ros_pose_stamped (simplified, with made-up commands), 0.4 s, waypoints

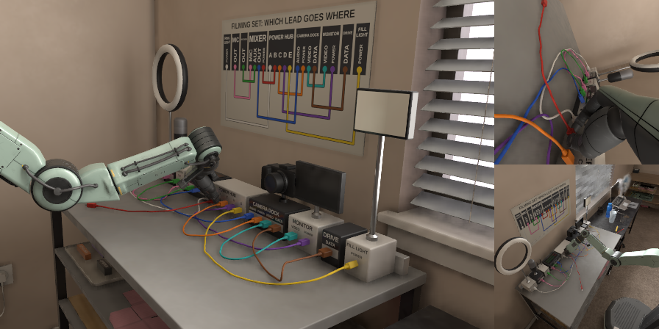R 799 131 844, 54 16 -83, -14 98 10, 0, tips 20 44 148, 22 69 150, 9 54 76, -14 52 67. Base. Camera 332 -1006 1217, 44 87 -22, 89 -45 3
pose: {position: {x: 0.7992, y: 0.1307, z: 0.8443}, orientation: {x: -0.055, y: 0.954, z: 0.069, w: 0.286}}
gripper: {position: 0.0000}
thumb: {thumb_x: 0.0203, thumb_y: 0.0437, thumb_z: 0.1484}
index: {index_x: 0.0216, index_y: 0.0690, index_z: 0.1498}
middle: {middle_x: 0.0086, middle_y: 0.0539, middle_z: 0.0763}
ring: {ring_x: -0.0138, ring_y: 0.0518, ring_z: 0.0674}
base: {forward: 0.0000, left: 0.0000, turn_left: 0.000}

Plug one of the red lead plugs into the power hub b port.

pose: {position: {x: 0.8090, y: 0.1325, z: 0.8434}, orientation: {x: -0.061, y: 0.954, z: 0.071, w: 0.285}}
thumb: {thumb_x: 0.0214, thumb_y: 0.0711, thumb_z: 0.1374}
index: {index_x: 0.0267, index_y: 0.0424, index_z: 0.1379}
middle: {middle_x: 0.0085, middle_y: 0.0539, middle_z: 0.0765}
ring: {ring_x: -0.0138, ring_y: 0.0518, ring_z: 0.0673}
base: {forward: -0.0001, left: 0.0000, turn_left: 0.000}
